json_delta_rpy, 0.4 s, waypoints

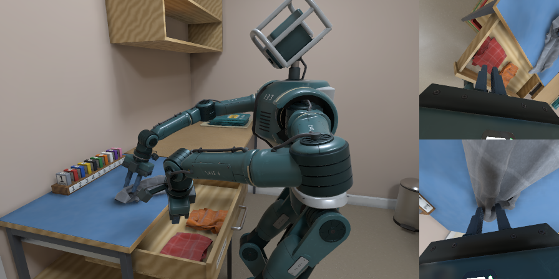R 643 24 850, 38 16 -91, -91 23 -34, 27. L 400 306 903, 19 -39 -90, 26 -87 43, 10. Base. Camera 247 928 1303, 8 -96 -27, -100 -8 -2

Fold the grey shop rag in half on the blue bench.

{"right": {"position": {"x": -29.0, "y": -29.9, "z": 59.5}, "rotation": {"roll": -5.7, "pitch": 7.2, "yaw": 12.0}, "grip": 0.28}, "left": {"position": {"x": -0.1, "y": -0.2, "z": 0.2}}, "base": {"forward": -0.1, "left": 0.0, "turn_left": 0.0}}
